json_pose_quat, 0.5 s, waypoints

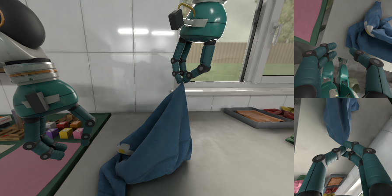R 471 -104 1066, 29 8 -95, 81 52 29, 0, tips 0 -1 142, 12 9 146, -12 1 143. L 392 172 921, 9 -14 -99, 41 -90 16, 30, tips 0 24 145, 12 -23 146, -12 -23 147. Base. Head 0 15. Camera 201 0 1083, 97 0 -26, 0 -100 0
{"right": {"position": [0.471, -0.104, 1.066], "rotation": [0.108, 0.479, 0.864, 0.107], "gripper": 0.000, "thumb": [0.000, -0.001, 0.142], "index": [0.012, 0.009, 0.146], "middle": [-0.012, 0.001, 0.143]}, "left": {"position": [0.392, 0.172, 0.921], "rotation": [0.077, 0.974, 0.213, 0.027], "gripper": 0.030, "thumb": [0.000, 0.024, 0.145], "index": [0.012, -0.023, 0.146], "middle": [-0.012, -0.023, 0.147]}, "base": [0.000, 0.000, 0.000], "head": [0.000, 0.262]}

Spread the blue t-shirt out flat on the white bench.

{"right": {"position": [0.481, -0.094, 1.112], "rotation": [0.091, 0.522, 0.838, 0.133], "thumb": [0.000, 0.016, 0.131], "index": [0.012, -0.009, 0.137], "middle": [-0.012, -0.009, 0.138]}, "left": {"thumb": [0.000, 0.025, 0.145], "index": [0.012, -0.024, 0.147]}, "head": [0.002, 0.262]}
